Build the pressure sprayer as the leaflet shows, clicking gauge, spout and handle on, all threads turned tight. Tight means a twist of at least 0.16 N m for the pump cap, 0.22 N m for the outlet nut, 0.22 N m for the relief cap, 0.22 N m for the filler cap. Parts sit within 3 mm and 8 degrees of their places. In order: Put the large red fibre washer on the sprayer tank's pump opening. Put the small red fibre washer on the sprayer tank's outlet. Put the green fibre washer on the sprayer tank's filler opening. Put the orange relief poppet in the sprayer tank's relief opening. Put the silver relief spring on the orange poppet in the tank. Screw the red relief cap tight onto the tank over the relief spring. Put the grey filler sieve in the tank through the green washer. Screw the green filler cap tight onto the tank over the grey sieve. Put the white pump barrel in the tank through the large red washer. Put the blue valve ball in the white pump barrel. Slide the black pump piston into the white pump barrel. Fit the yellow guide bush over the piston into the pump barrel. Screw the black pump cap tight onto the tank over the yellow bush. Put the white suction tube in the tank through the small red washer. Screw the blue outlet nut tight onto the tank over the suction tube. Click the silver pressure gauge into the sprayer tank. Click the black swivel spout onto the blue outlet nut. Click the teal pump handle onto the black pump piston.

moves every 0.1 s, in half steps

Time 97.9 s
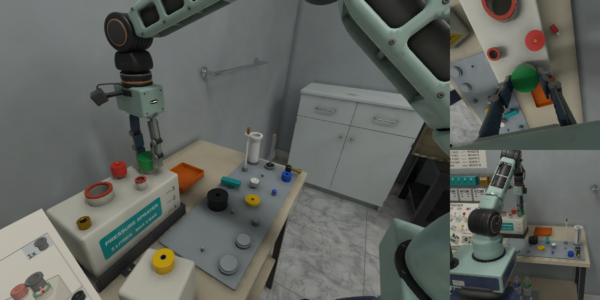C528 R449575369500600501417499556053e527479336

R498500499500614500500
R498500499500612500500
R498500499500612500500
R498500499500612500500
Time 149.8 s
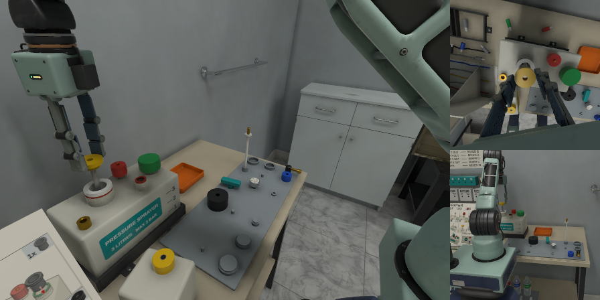C528 R431558340501600501510499599044e515479316

R500522500
R500526500
R499530502
R497534501
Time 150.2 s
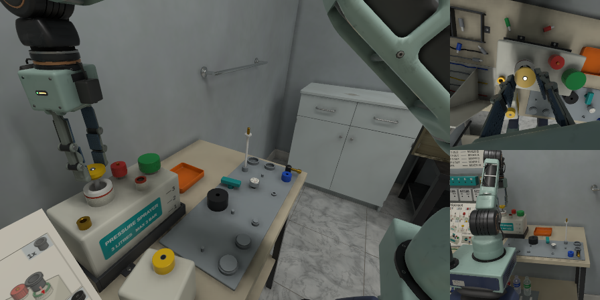C528 R430564341501600501510499599044e514480317

R500534500
R500532500
R500526500
R500520500
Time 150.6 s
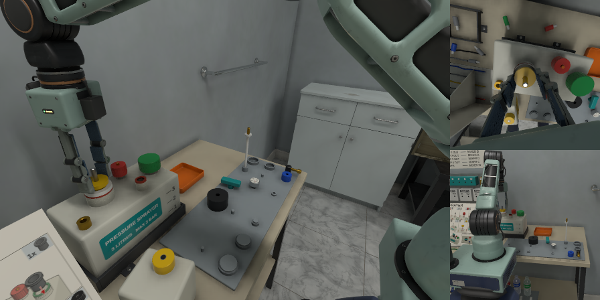C528 R430571341501600501510499599044e513481317

R500510500
hold
hold
R500500500500500500511
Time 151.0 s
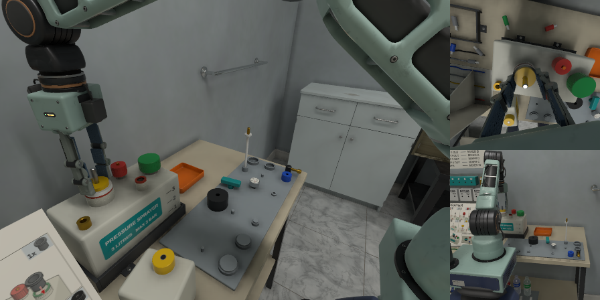C528 R430571341501600501510499599044e513481317

hold
hold
hold
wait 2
R500484500
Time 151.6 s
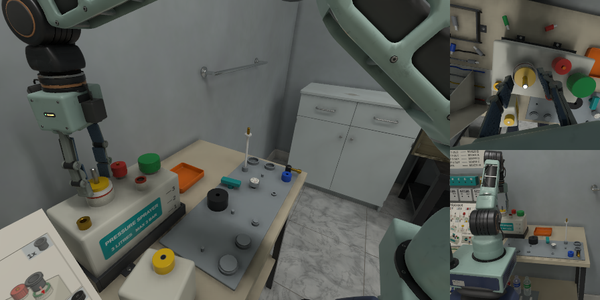C528 R430571341501600501510499599055e513481317

R500466500
R501452498
R506446502500498500500
R527452515500482500500
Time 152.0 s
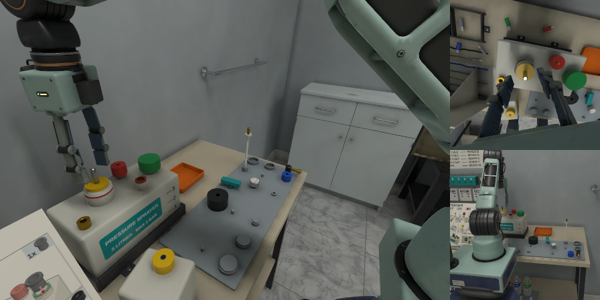C528 R431562341501600501509499600055e515479317

R553468530501464498500e546462519
R581488543501448498500
R598506554498434499525
R606518557498430499500
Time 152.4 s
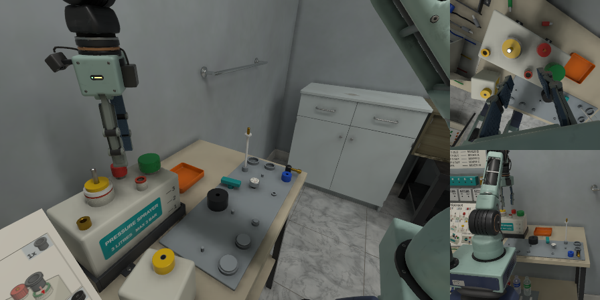C528 R447558350501600501472499596055e528469321

R608524558500428500500
R608528558501426498500
R606534557501428498500
R600548555499432497500
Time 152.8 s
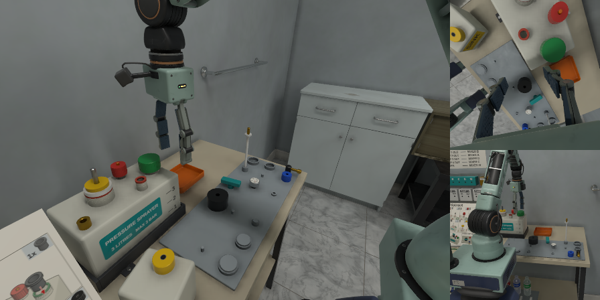C528 R471565362500600501425499566080e544461325

R595560551499438497500
R582578545501444498500
R571592540500452500500
R550602528500466500500
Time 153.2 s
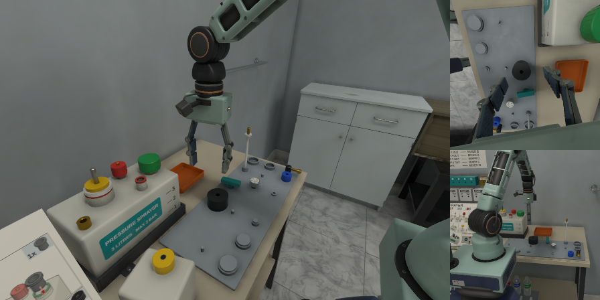C528 R489581372500600500404500529080e551462333

R532602519501478498500
R516580509
R505550504502498501500
R502524501
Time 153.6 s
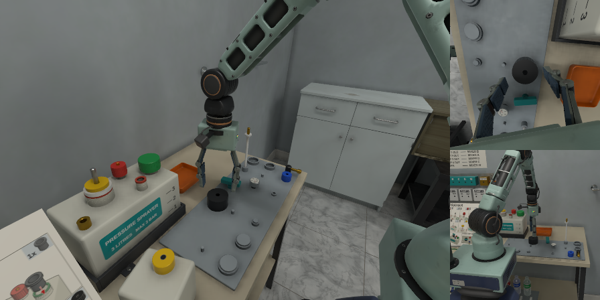C528 R494599375500600500402500519080e548468341

hold
hold
hold
R500506500
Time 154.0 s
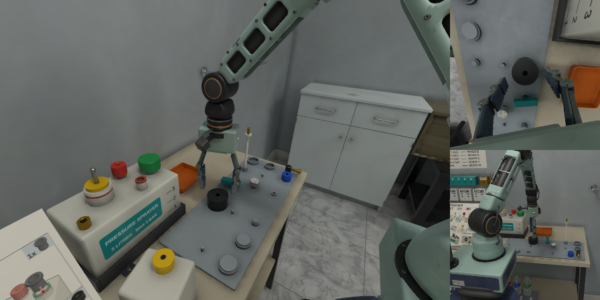C528 R494600375500600501402500519080e548468341

R500516500
R500522500
R497526501
R499534502
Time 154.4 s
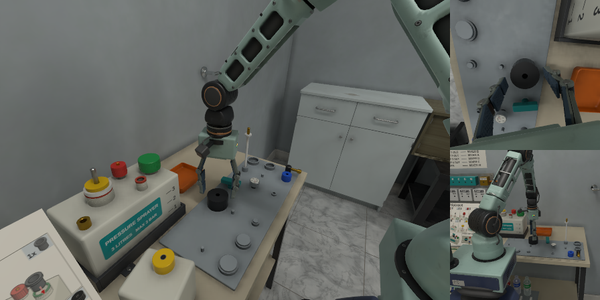C528 R494605375500600500402500519080e546471343

R500540500
R500532500
R500520500
R500510500
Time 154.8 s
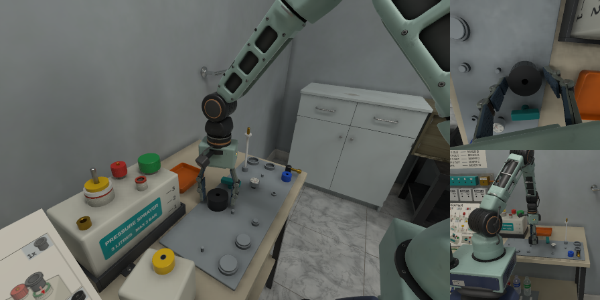C528 R494611375500600500402500519080e544474345

hold
hold
R500500500500498500472
hold
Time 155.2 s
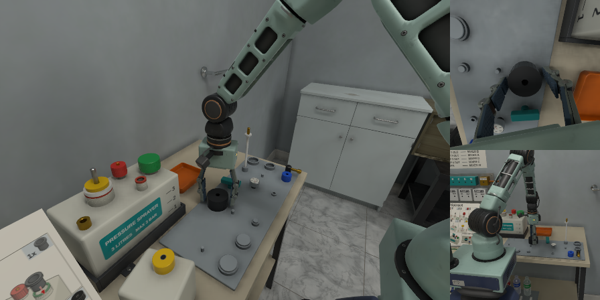C528 R494612375500600500402500519072e544474345

hold
hold
hold
hold
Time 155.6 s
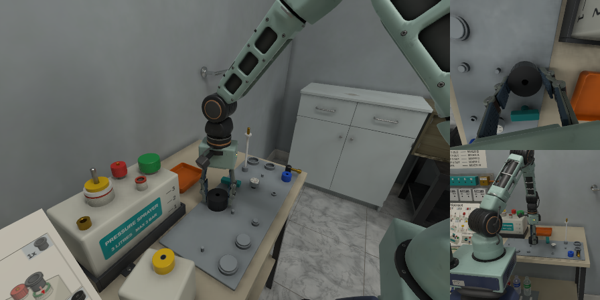C528 R494612375500600500402500519063e544474345

hold
hold
R500484500
R498464499
R495436496500498500500
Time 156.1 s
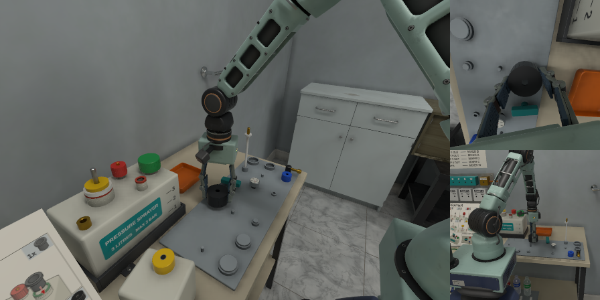C528 R493606375500600500402500518063e545472344

R486412491500494500500
R473400485500490500500
R461400477498484499500
R448406471499478497500
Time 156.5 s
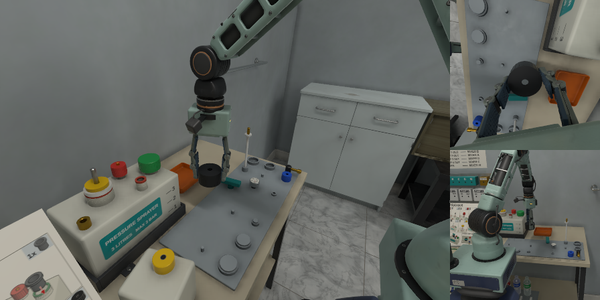C528 R487584371500600501400500508063e550464336

R438412465499474497500
R429422460498470499500
R421430458500468500500
R416438454500466500500
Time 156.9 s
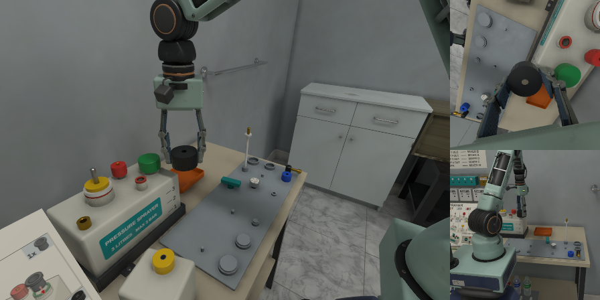C528 R470567362500600501401500485063e547463331

R411444450500464500500
R409450450499464502500
R407452449499462502500
R407454449500460500500
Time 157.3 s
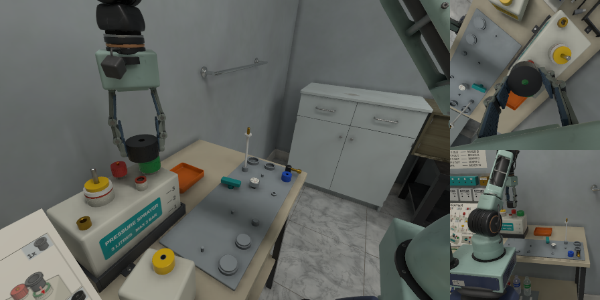C528 R450555351500600500409500458063e536468331

R409464450500462500500
R411482450499464502500
R417502457499466502500
R446520472499478502500
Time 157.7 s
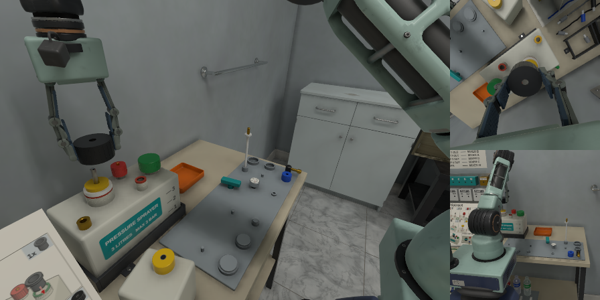C528 R432553341501600500424500436063e520479329

R476528488
R496518499501498503500
hold
R500500500
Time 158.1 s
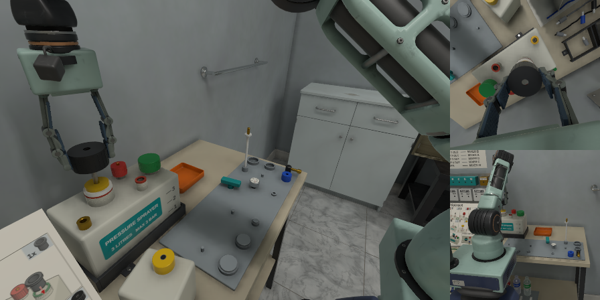C528 R431556340500600500425500434063e518481328

hold
hold
R500504500
R500508500
R500514500
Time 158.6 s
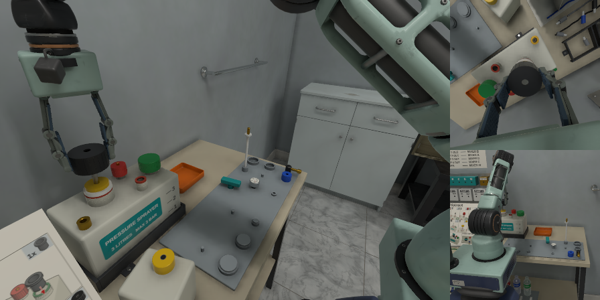C528 R431557340500600500425500434063e518481328

R500518500
R499524502
R500530500
R500534500
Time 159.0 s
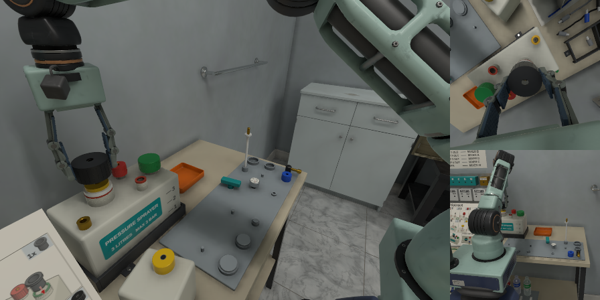C528 R431563340500600500425500434063e518482329

R500536500
R500536500
R500534500
R500528500
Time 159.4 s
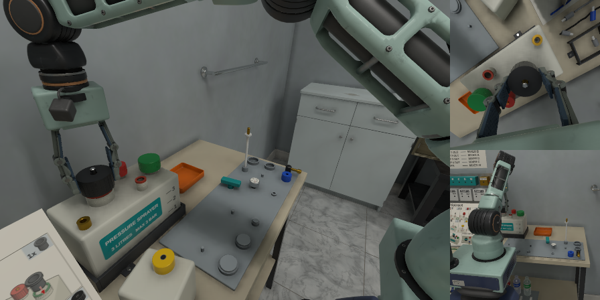C528 R431571340500600500425500434063e517484330

R500522500
R499512502
hold
hold
R499504502500548500500
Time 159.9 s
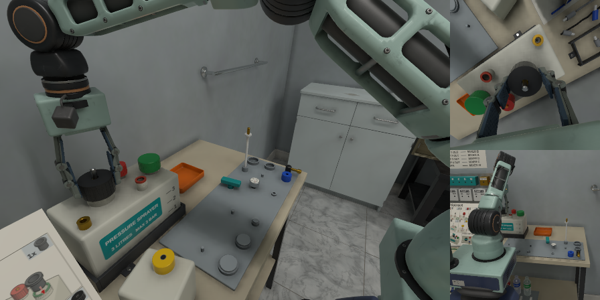C528 R431573340500600500425500434063e517485331

R499504502500598500500
R499504502500612500500
R499504502500614500500
R499504502500616500500
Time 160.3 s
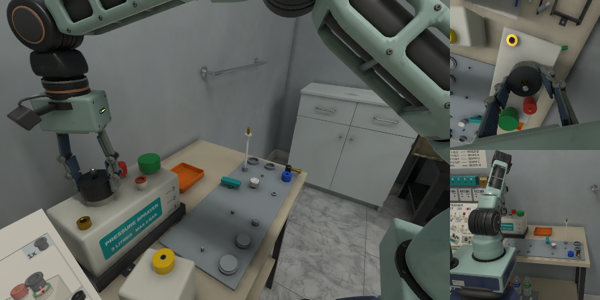C528 R431573340500600500400500508063e515483326

R499504502502614501500
R499502502502614501500
R499502502500614500500
R499502502500614500500
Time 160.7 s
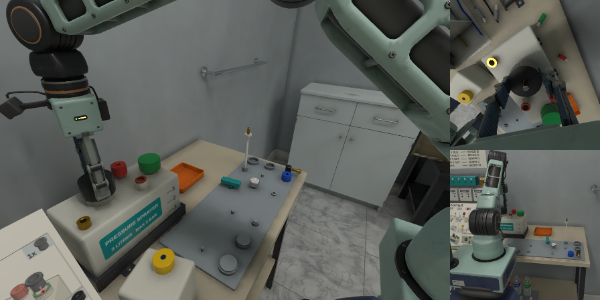C528 R431573340500600500442500581063e514482321

R500502500502614501500
R500502500500614500500
R500502500500614500500
R498502499500614500500
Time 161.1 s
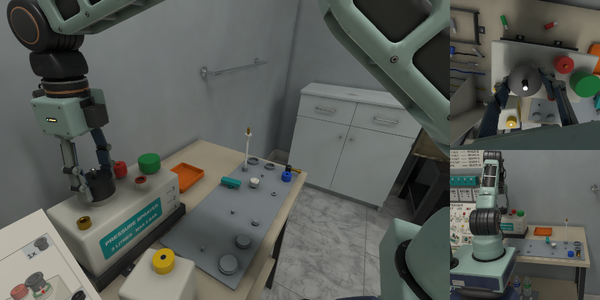C528 R431574340501600500525499597063e512481316

R498502499500614500500
R498502499500612500500
R498502499500614500500
R498502499500614500500
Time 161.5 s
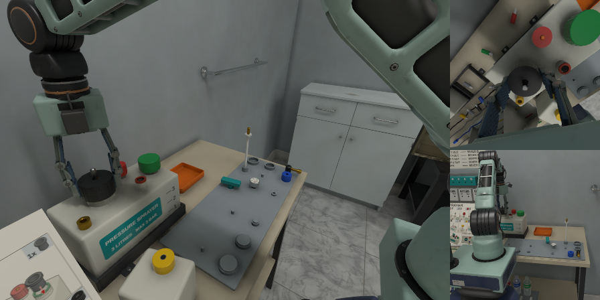C528 R431574340501600500590499543063e510481311

R498502499500614500500
R498502499500612500500
R498502499500612500500
R498502499500612500500
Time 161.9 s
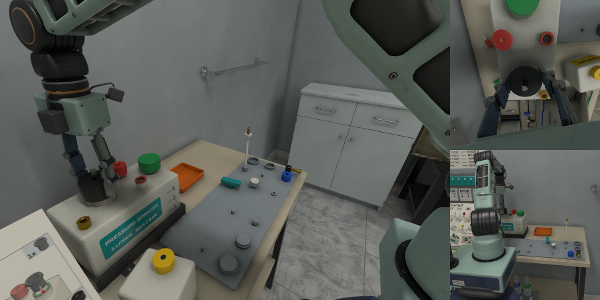C528 R431574340501600500591499458063e509482306

R496502499500612500500
R496502499500614500500
R496502499500606500500
R496502499500566500500
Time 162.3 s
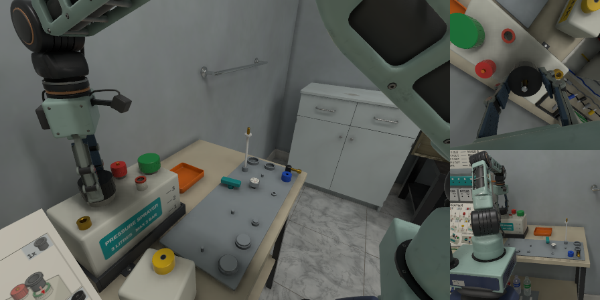C528 R431574341500600500529500404063e507483302

hold
hold
hold
R496502499499500502510
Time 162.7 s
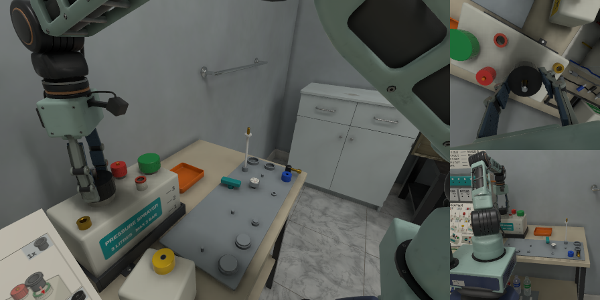C528 R431574341501600500519500402063e507483301

hold
hold
R502500501
R502500501500474500500
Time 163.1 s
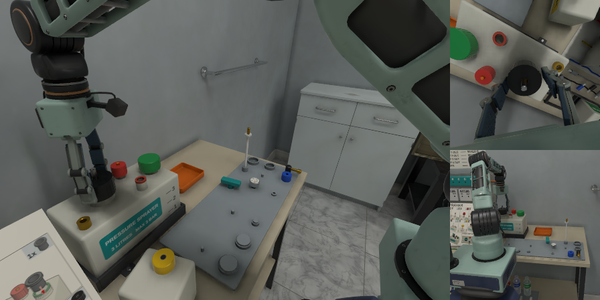C528 R430574340500600500519500402073e507483301

R500500500500428500500
R500500500500398500500
R500500500500388500500
R500500500500388500500
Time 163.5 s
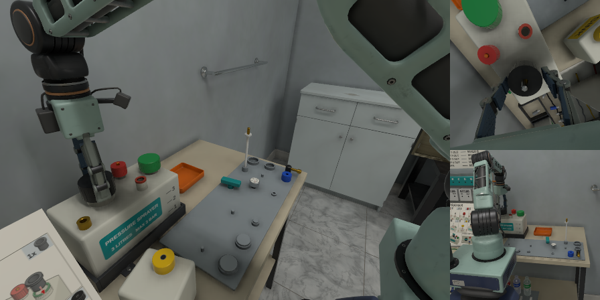C528 R430574340500600500576499435073e508482305

R500498500500388500500
R500498500500390500500
R502500501500388500500
R502502501500388500500
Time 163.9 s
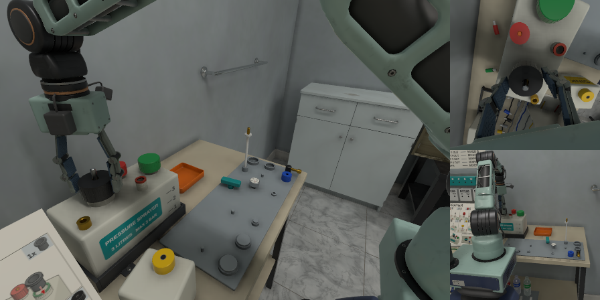C528 R431574340501600500599499516073e510481310

R500500500500390500500
R500500500500388500500
R500500500500388500500
R501502503500388500500
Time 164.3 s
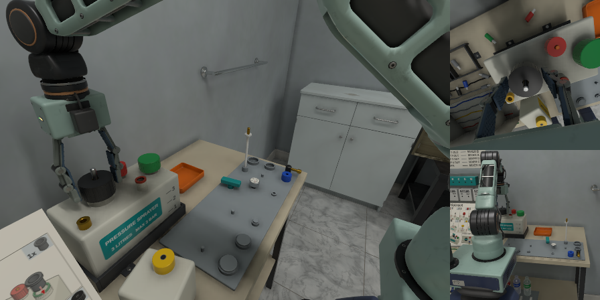C528 R431574340501600500552499585073e511481314

R500500500500388500500
R500500500500390500500
R500500500500390500500
R500502500500390500500
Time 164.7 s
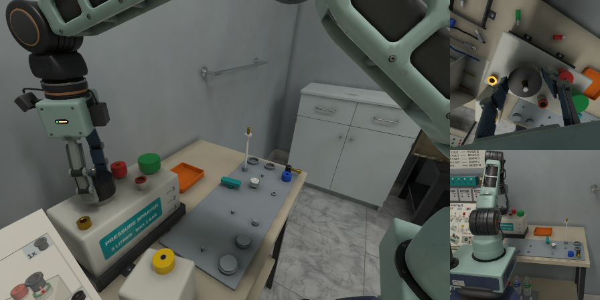C528 R431574340501600501470499595073e513481319

R500502500500390500500
R500500500500388500500
R502500501500390500500
R502500501500390500500
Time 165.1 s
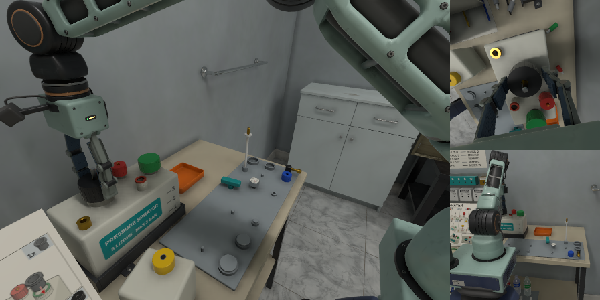C528 R430574340500600501413500549073e515482324

R500500500500388500500e507510530
R500500500500414500500
R499500502500460500500
R500500500500490500479
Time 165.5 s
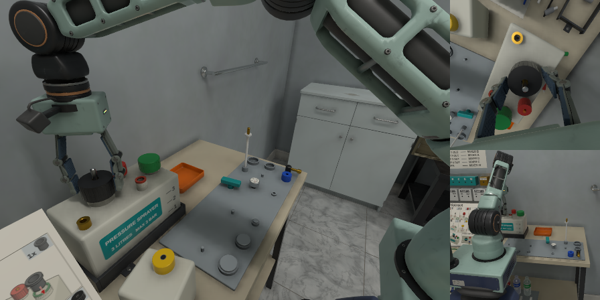C528 R431574341500600500402500480073e516484328

hold
hold
hold
hold
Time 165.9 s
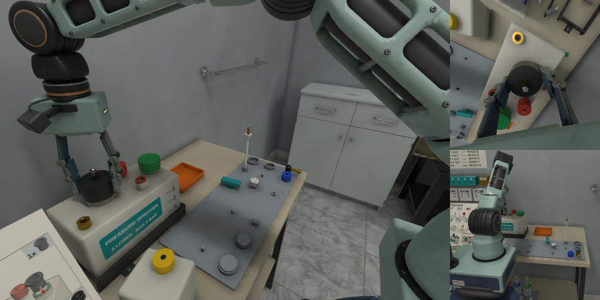C528 R431574341500600500402500480063e516484328

hold
R500500500500526500500
R500500500500572500500
R499500497500600500500
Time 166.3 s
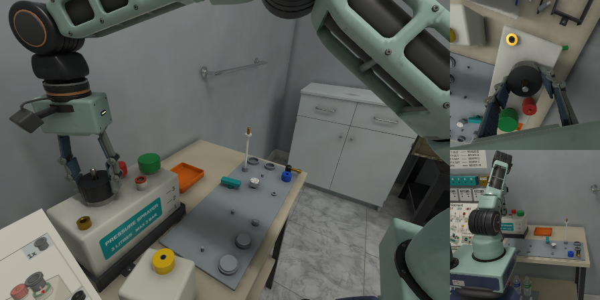C528 R431574341500600501400500506063e515483327

R498500499500610500500
R498500499500612500500
R498500499500614500500
R498500499500612500500
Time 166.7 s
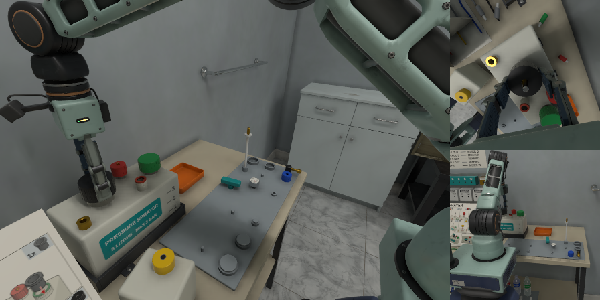C528 R431574340501600501439500579063e514482322

R496500499500610500500
R496500499500610500500
R496500499500612500500
R496500501500612500500
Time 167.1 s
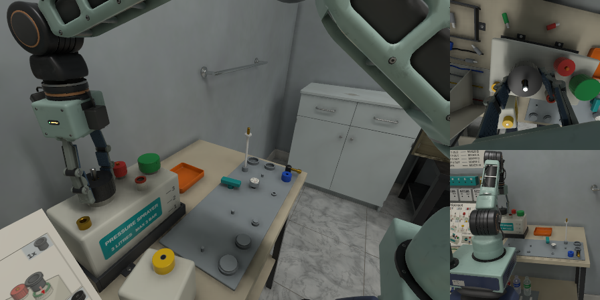C528 R431574340501600500509499600063e512481317

R496500501502610501500
R497500501502612501500
R497500501502612501500
R497500501500610500500
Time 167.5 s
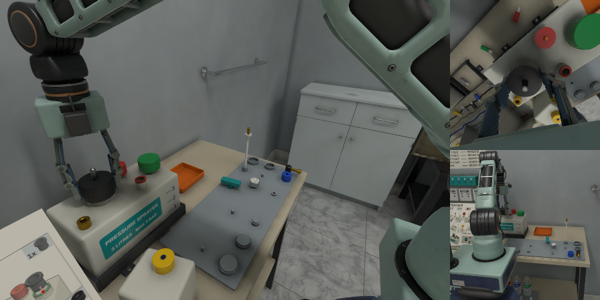C528 R431575340501600500587499550063e510482312

R497500501500612500500
R497500501502612501500
R497500501502612501500
R497500501500612500500
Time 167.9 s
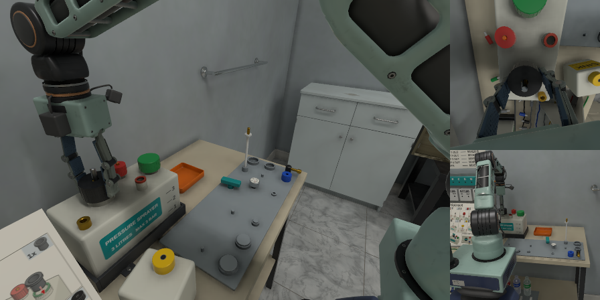C528 R431575340501600499597499477063e509482307

R500500500500610500500
R500500500501610498500
R500500500501610498500
R500500500500586500500
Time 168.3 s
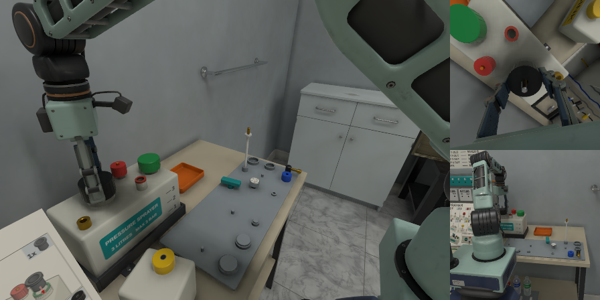C528 R431575340500600500536500407063e507483302

R500498500500540500500
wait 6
R501496498
hold
hold
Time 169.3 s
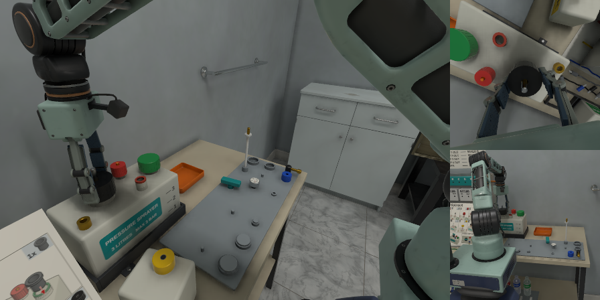C528 R431575340500600500519500402063e507483301

R500496500500500500510
hold
hold
hold
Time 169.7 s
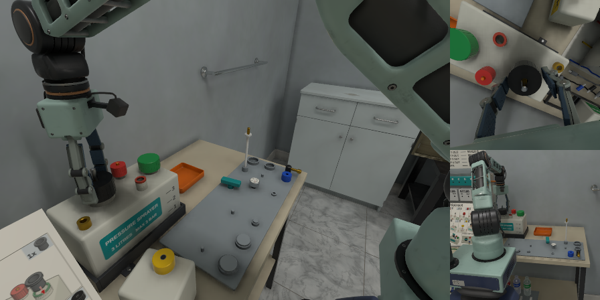C528 R431574340500600500519500402073e507483301

R500502500498482499500
R500502500500438500500
R502502501500402500500
R502500501500392500500
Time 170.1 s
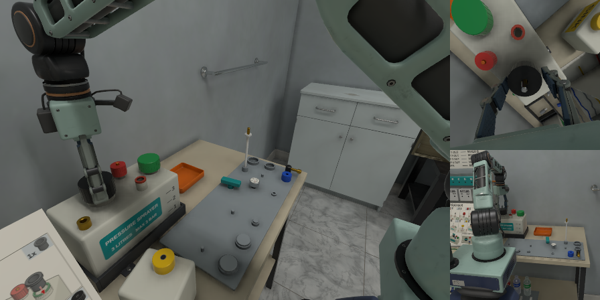C528 R431575340501600499566499425073e508482304

R499498502500390500500
R500498500500388500500
R500500500500388500500
R500500500500390500500
